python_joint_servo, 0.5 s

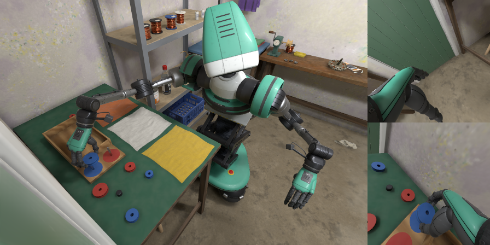R joints 100 32 -49 57 60 -77 2, 765 -260 886, -1 0 -100, 97 24 -1, 50, tips 16 15 124, 24 80 125, 7 79 125, -10 43 56, -22 42 51. L joints -25 18 61 136 65 -78 -20, 311 459 705, 0 0 -100, -100 0 0, 96, tips 15 12 123, 21 -106 124, 4 -106 125, -13 -107 122, -28 -104 102. Torso joints 97. Base. Camera 895 311 1488, -59 -44 -68, -59 81 -1
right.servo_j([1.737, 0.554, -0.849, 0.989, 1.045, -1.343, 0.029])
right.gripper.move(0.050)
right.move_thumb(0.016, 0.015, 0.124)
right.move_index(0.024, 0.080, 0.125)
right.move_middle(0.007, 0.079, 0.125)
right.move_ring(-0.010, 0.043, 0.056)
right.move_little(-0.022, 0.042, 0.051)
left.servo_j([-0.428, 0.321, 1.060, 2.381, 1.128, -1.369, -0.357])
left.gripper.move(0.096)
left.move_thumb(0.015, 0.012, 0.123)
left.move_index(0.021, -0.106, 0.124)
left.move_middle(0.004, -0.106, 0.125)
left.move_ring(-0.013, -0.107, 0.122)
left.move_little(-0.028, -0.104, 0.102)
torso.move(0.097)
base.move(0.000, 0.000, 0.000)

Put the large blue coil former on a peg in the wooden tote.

right.servo_j([1.749, 0.554, -0.839, 0.932, 1.048, -1.325, -0.021])
right.gripper.move(0.035)
right.move_thumb(0.017, 0.039, 0.120)
right.move_index(0.023, 0.067, 0.123)
right.move_middle(0.006, 0.068, 0.122)
right.move_little(-0.021, 0.042, 0.051)
